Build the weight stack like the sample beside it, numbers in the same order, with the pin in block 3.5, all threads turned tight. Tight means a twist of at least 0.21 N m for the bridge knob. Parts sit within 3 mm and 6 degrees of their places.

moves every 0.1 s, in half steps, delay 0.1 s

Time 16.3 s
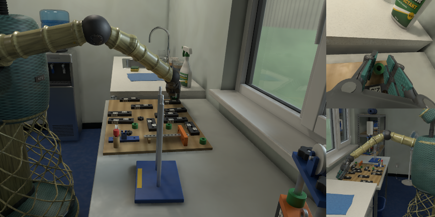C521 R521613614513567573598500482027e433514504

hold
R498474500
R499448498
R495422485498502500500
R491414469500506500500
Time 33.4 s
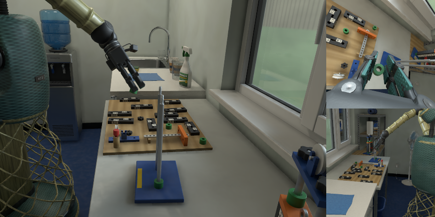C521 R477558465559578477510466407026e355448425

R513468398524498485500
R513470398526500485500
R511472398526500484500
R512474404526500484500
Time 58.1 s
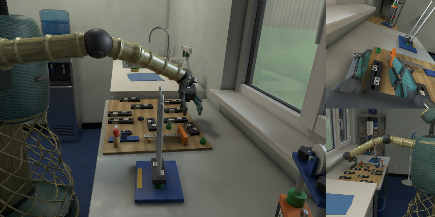C521 R536597512515545412401500483058e436526498

R498500500
hold
hold
R500508498
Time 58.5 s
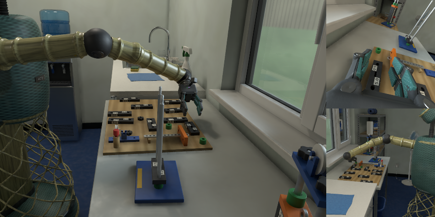C521 R536597512515545412401500483058e436526498

R499524494
R500538490
R501544486
R501542488
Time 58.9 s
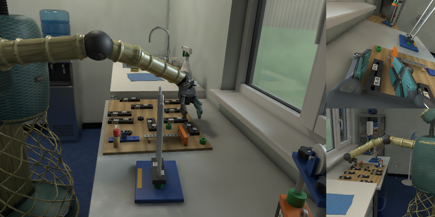C521 R536603510515545412401500483058e437530497

R500538490
R500532492
R500528492
R499518494
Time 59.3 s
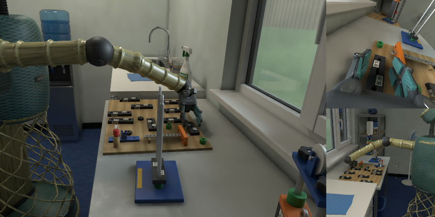C521 R537611508515545412401500483058e437535497

hold
R500500500
R500500500500500500470
hold
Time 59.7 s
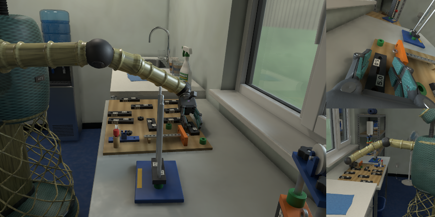C521 R537613507515545412401500483058e437536497

hold
hold
hold
hold
R500476500
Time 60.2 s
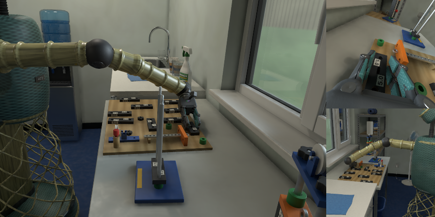C521 R537613507515545412401500483040e437536497

R498448500
R492418492
R482404481
R470416462500502500500
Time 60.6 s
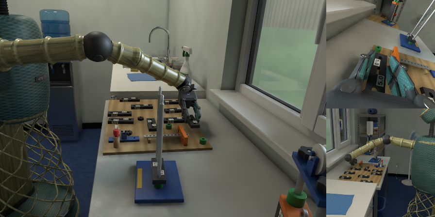C521 R535599505515545412401500483040e436524492

R455436445
R444452432500504500500e473420428
R438454424501504502500e466412433
R432452421501504504500e461418427
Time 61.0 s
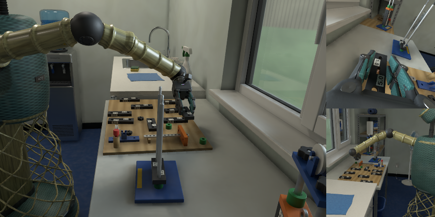C521 R524587491514545412401500484040e430507477

R432454421501504504500e457426427
R432454421501504506500e453416446
R432454423501504506500e448418449
R429452426503504507500e446432438
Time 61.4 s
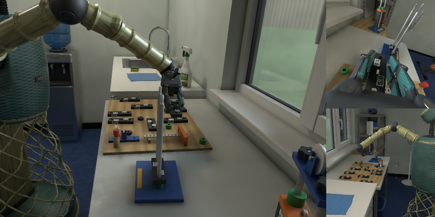C521 R510578474511546412401496485040e420490463

R430452422502506509500
R433452419501506506500
R434454421501504506500
R438452420501504504500
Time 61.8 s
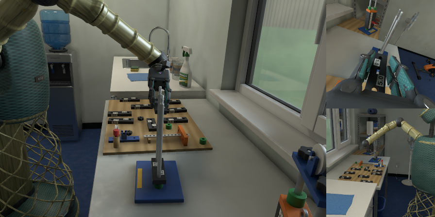C521 R496568457507548412401492488040e407478448

R443450417500504502500
R448450412498504500500
R451450411499504498500
R455450410499504496500
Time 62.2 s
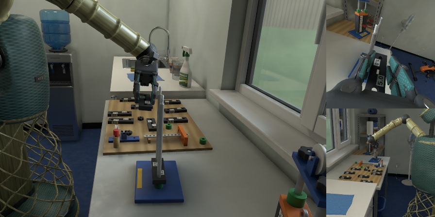C521 R484558438505547412401492490040e393470434

R459452410497504493500
R463454411498504491500
R469456419498502491500
R476464435497502493500
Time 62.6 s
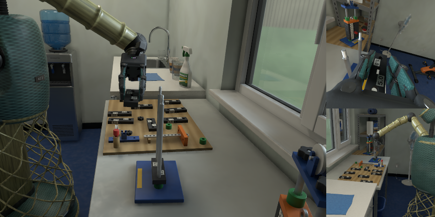C521 R477549419506546412400498492040e378466422

R485474458497502495500
R494486482
R499494498
hold
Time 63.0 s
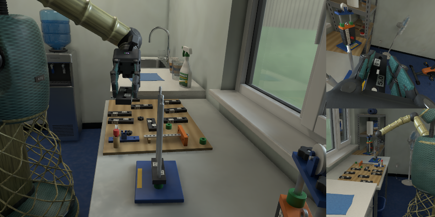C521 R475546413506545411400500493040e374465419

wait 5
R500496502
R499496504
hold
hold
R500496502
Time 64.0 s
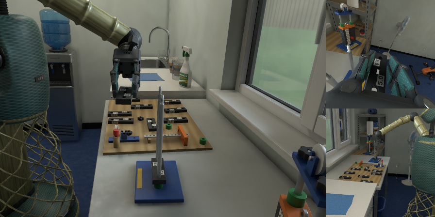C521 R475546413506545411400500493040e374465419

hold
R503494503
R514484501
R531472501500498500500
R549462501
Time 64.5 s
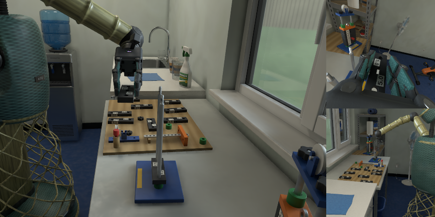C521 R478543413507545411400500493040e375464421

R565456503500498498500
R575466503
R577480503498498500500
R563494502
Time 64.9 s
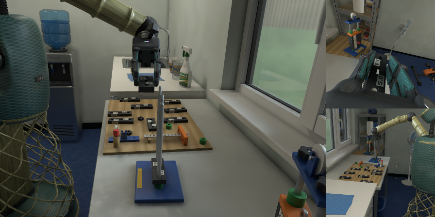C521 R494536413507546411400500492040e383466427

R545506502
R522516501
R506526501
R500530502
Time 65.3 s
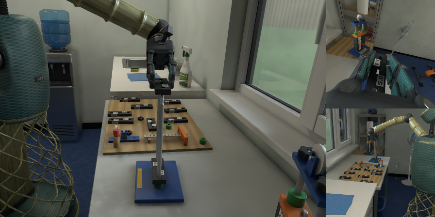C521 R500540413508545411400500492040e389470429

R500526502
R500514502
hold
hold
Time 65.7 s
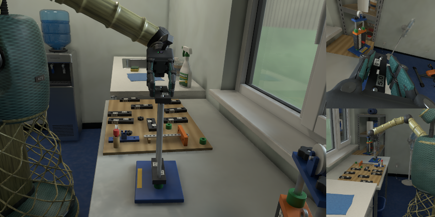C521 R500544413508545411400500491040e390471429

hold
hold
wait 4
R500498502
R498500501
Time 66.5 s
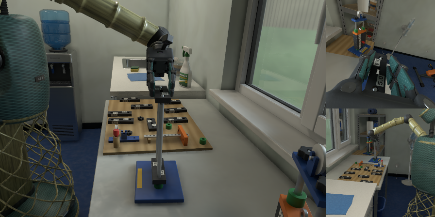C521 R500544413508545411400500491040e390471429

R498504501
R498508501
R500512502
R500520502
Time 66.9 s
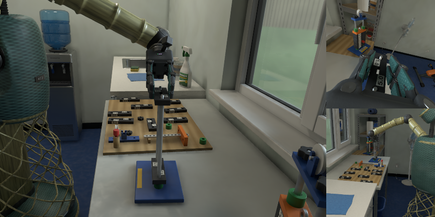C521 R500546413508545411400500491040e390472429

R500534502
R500552502
R500576502
R500596502
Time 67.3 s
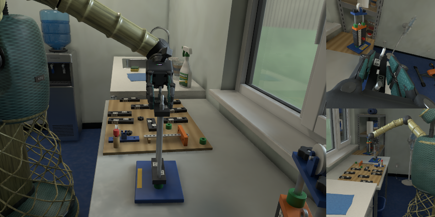C521 R500558413508545411400501491040e394477428

R500608502
R500610502
R500608502
R500608502
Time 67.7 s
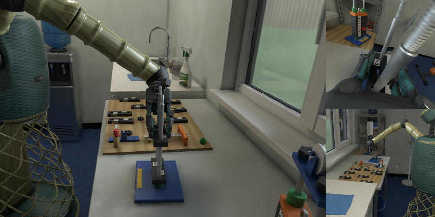C521 R500582413508545411400500492040e402489428

R500594502
R500578502
R500556502
R500538502
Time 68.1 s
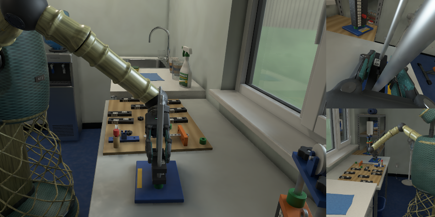C521 R500600413508545411400500491040e408499428

R500518502
hold
hold
R500498502500500498514
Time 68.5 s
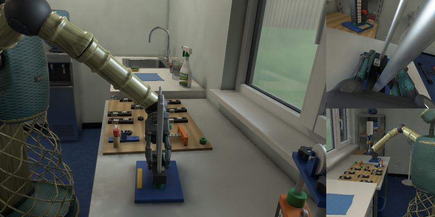C521 R500603413508545411400500491040e409501428

hold
hold
hold
R499498504
R499492522
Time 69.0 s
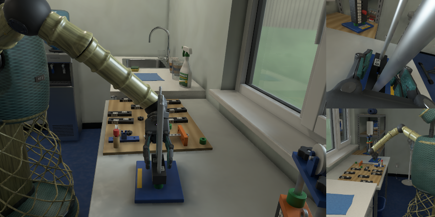C521 R500603414508545411400501491054e409501428

R496484544
R492476570
R488470586500498502504
R476464587500488500500
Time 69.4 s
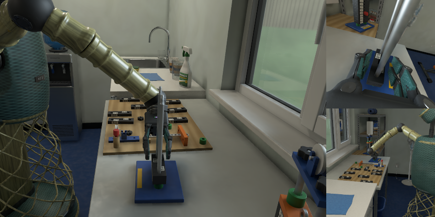C521 R498598427509545411400501491054e410497433

R461462579500478500500
R449458568500470502500
R446456564500466502500
R448452564498464501500
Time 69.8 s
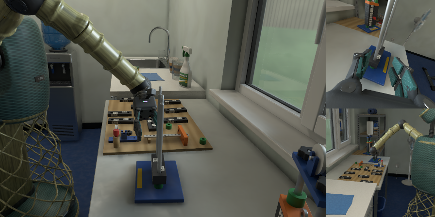C521 R488590442527545415405500470058e403484433

R449448568498464501500
R454444567497466503500
R456438568497466503500
R460432569495464505500
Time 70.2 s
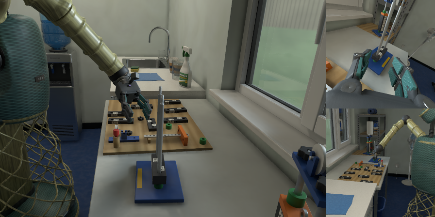C521 R478577457548544424416498446058e393471433

R465430572495464505500
R469426573495466505500
R473426572493468504500
R475428572493466504500
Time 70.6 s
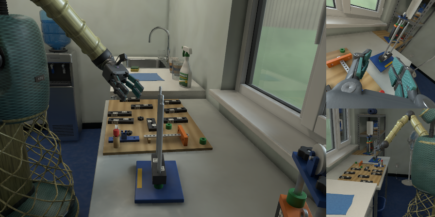C521 R471562472565542437433492426058e381458435

R475436574493466504500
R474454576495464503500
R472476578497464503500
R472504578500464502500
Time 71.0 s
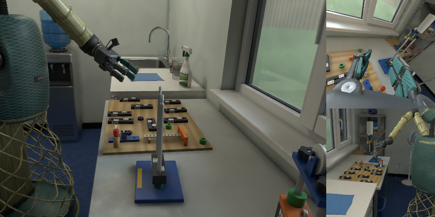C521 R465552489578542454455488412058e372451435

R470530577501464502500
R471556573505466503500
R472574567508468502500
R474588558508470500500
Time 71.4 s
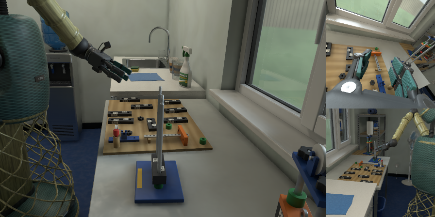C521 R458562504586544476478490403058e377456434

R476596550508474500500e567562495
R478598544508476502500e570572498
R478598542508478502500e573578496
R479594538508480500500e571582496
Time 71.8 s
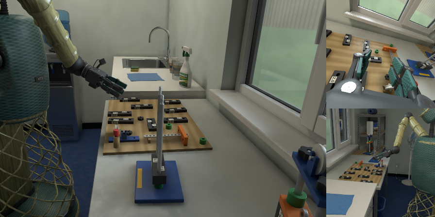C521 R453582515589545494496495400058e393470434

R482588535508482500500e562580498
R485566527506486501500
R490544518504490501500
R494522509
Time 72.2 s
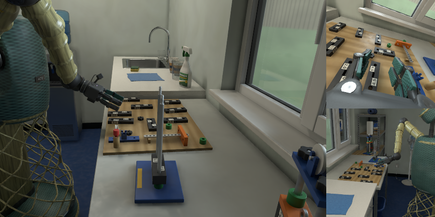C521 R449597520589545505506500400058e403484434

R497508503
hold
hold
hold
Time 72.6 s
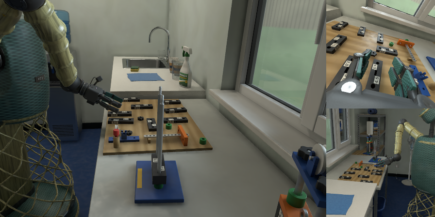C521 R449598521589545506507500400058e404485434

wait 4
R500500498
hold
hold
hold
R508522500
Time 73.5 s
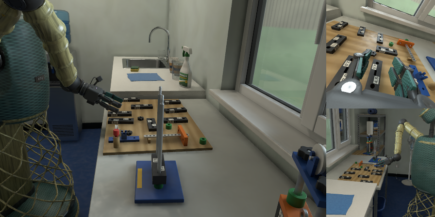C521 R449598521589545506507500400058e404485433

R516544500
R520552501e532542512
R518548500e528538513
R512540503e523536507
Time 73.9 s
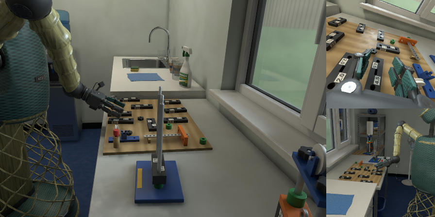C521 R453606520589545506507500400058e409493435

R510534500e518532504
R506520499
hold
R498500501
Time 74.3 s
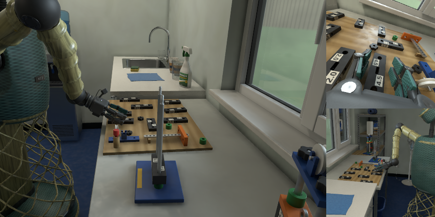C521 R454613521589545506507500400058e412498436

R500500502500500500470
hold
R500500500
hold
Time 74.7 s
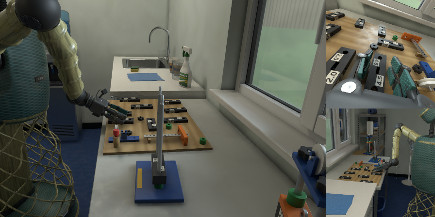C521 R454613521589545506507500400039e412498436

hold
hold
R500478500
R500452498
R502424492500504500500e457432490
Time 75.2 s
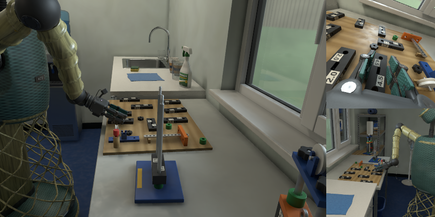C521 R455610520589546506507500400040e409494435

R504408482500510498500e447418490
R512418464500518498500
R519436445500526498500
R522450431499534498500
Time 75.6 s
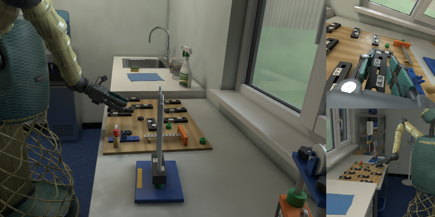C521 R456593515589545498497500400040e399480431

R524456423498536500500e469470493
R524460423500536500500e469474491
R523460419500538498500
R519460416500538498500
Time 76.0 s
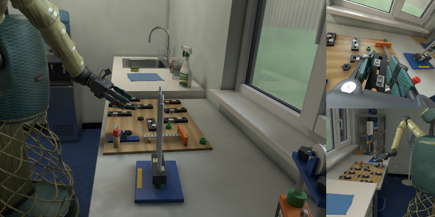C521 R462584498586545474472500404040e392474428

R520458414500538498500
R517458416500538500500
R516458411500538500500
R515458409500538498500e469484485
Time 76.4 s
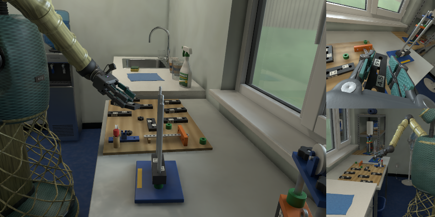C521 R466576480575545452446500416040e384471423

R513458409500538498500
R513456409500536500500
R511456408500536500500
R511456408500538498500
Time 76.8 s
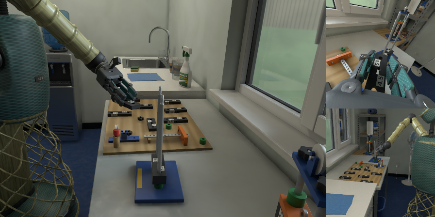C521 R469567460560545434426501433040e378469419

R511456408500538498500
R513456409500538500500
R511456408500538500500
R511456408500536500500
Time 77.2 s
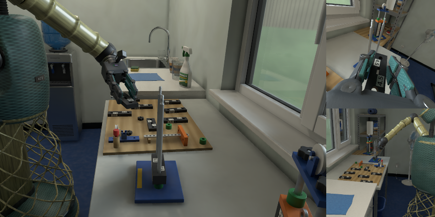C521 R472559440539546421410501456040e374468416

R511454410498536501500
R509456416498536501500
R510458422498534500500
R506466438498526500500
